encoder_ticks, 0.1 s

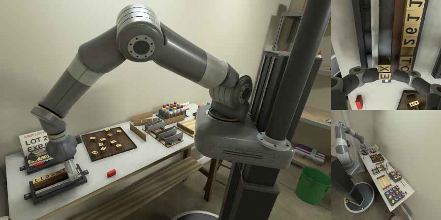R joints -44 60 -36 88 19 55 24, 629 171 39, -2 -12 -99, 76 -65 7, 25, tips 0 -25 158, 30 124 157, 0 23 160, -30 122 160. Torso joints 861. Base. Camera 186 667 571, 15 -91 -39, -98 -18 6
1548,2729,1644,3050,2268,2673,2322,25,0,-25,158,30,124,157,0,23,160,-30,122,160,861,0,0,2048

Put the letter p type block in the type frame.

1566,2726,1616,3049,2284,2710,2385,25,0,-25,158,30,124,157,0,23,160,-30,125,157,861,0,0,2048
